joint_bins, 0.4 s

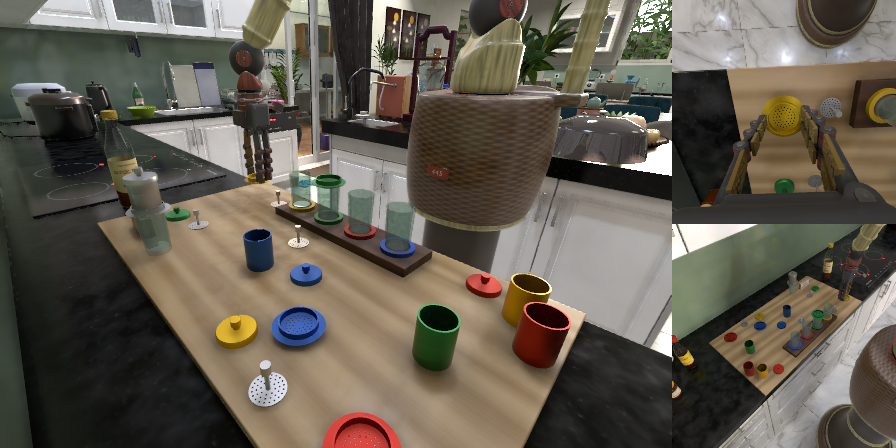R joints 37 37 33 79 1 31 -40, 524 -369 84, 1 0 -100, -3 100 0, 54. Torso joints 415. Camera 952 423 341, -61 -66 -43, -74 67 1

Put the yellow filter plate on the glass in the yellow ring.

111 94 130 156 127 133 146 87 128
